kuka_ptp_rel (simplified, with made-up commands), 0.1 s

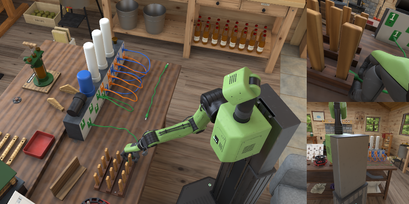R joints -6 19 111 -68 55, 470 -273 802, 19 21 -96, 74 -67 0, 9, tips 18 30 106, 18 64 108, 6 43 75, -10 40 66. Torso joints 726. Base. Camera 664 581 2345, -24 -60 -76, -93 36 0

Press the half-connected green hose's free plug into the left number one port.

PTP_REL {A1 -0.09, A2 0.03, A3 0.05, A4 0.04, A5 0.05}
GRIP(9.1)
